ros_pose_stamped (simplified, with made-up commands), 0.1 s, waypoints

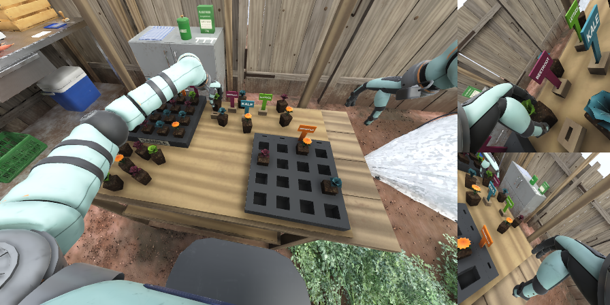R 542 -272 178, -1 0 -100, 95 30 -1, 64, tips 12 1 104, 18 77 105, 3 77 105. L 693 174 54, 0 0 -100, -94 35 0, 32, tips 13 -16 105, 17 -61 106, 4 -61 106. Base. Head 10 46. Camera 157 13 465, 56 12 -82, 17 -98 -3
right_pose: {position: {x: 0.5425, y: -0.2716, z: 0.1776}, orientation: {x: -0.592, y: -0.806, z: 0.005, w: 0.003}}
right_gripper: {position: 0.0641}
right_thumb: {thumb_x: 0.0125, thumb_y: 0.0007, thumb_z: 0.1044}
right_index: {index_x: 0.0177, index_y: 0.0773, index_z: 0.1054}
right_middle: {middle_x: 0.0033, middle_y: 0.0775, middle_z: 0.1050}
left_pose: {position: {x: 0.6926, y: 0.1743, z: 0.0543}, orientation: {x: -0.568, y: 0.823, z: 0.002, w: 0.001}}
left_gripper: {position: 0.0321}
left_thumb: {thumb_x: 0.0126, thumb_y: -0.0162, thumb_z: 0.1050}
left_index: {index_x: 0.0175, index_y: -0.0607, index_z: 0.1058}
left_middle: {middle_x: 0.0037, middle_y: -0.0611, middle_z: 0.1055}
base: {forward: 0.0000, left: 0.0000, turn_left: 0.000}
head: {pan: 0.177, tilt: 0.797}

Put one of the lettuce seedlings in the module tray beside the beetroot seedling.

right_pose: {position: {x: 0.6126, y: -0.2085, z: 0.1576}, orientation: {x: -0.573, y: -0.820, z: 0.004, w: 0.001}}
right_gripper: {position: 0.0638}
right_thumb: {thumb_x: 0.0125, thumb_y: 0.0012, thumb_z: 0.1044}
right_index: {index_x: 0.0176, index_y: 0.0774, index_z: 0.1054}
right_middle: {middle_x: 0.0033, middle_y: 0.0774, middle_z: 0.1050}
left_pose: {position: {x: 0.6926, y: 0.1743, z: 0.0843}, orientation: {x: -0.569, y: 0.823, z: 0.001, w: 0.003}}
left_gripper: {position: 0.0152}
left_thumb: {thumb_x: 0.0135, thumb_y: -0.0247, thumb_z: 0.1030}
left_index: {index_x: 0.0175, index_y: -0.0542, index_z: 0.1038}
left_middle: {middle_x: 0.0037, middle_y: -0.0568, middle_z: 0.1041}
base: {forward: 0.0004, left: -0.0005, turn_left: -0.001}
head: {pan: 0.175, tilt: 0.796}
